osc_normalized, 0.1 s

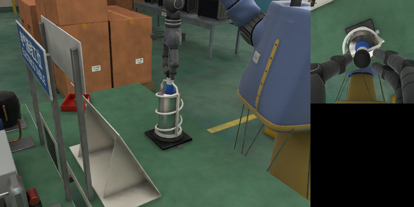R 544 2 309, 0 1 -100, -4 -100 -1, 39, tips 0 -31 177, 15 30 178, -15 30 178. Camera 807 1102 720, -16 -88 -44, -98 17 1

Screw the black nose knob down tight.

[-0.005, 0.000, -0.002, 0.001, 0.002, 0.289, 0.49, 0.000, 0.000, 0.000, 0.000, 0.000, 0.000, 0.000, 0.000, 0.000]
